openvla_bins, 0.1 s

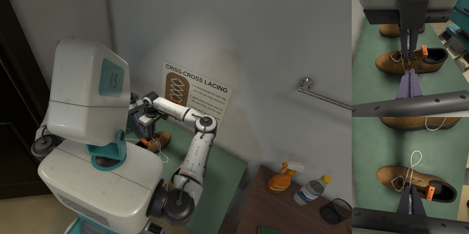R -139 105 1064, -9 72 68, -63 49 -60, 7. L -193 77 1097, 36 91 19, -61 39 -69, 3. Base. Camera 924, 9 -72 -68

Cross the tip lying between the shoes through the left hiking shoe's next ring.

133 126 122 130 127 130 24 124 117 123 128 127 127 0 128 128 128
